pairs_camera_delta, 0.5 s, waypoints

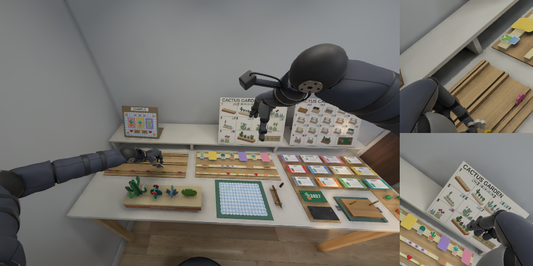R 184 -27 427, 0 75 66, 8 -66 75, 96, tips 15 -12 123, 21 106 124, 4 106 125, -13 107 122, -28 104 102. L -221 179 744, 17 78 60, -34 62 -71, 0, tips 15 -39 123, 16 -55 125, 6 -44 67, -10 -41 59, -21 -40 54. Base. Head 5 41. Camera 729, 0 -75 -66

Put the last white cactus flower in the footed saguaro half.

R: position x=+0 y=+0 z=+0 | L: position x=-48 y=-19 z=-38 rotation rx=+0.4 ry=+15.8 rz=+13.6 thumb thumb_x=+0 thumb_y=-3 thumb_z=-1 index index_x=+0 index_y=+3 index_z=-1 middle middle_x=+0 middle_y=+0 middle_z=+0 ring ring_x=+0 ring_y=+0 ring_z=+1 little little_x=+0 little_y=+0 little_z=+1 | base forward=+0 left=+0 turn_left=+0.0 | head pan=+0.1 tilt=+0.1
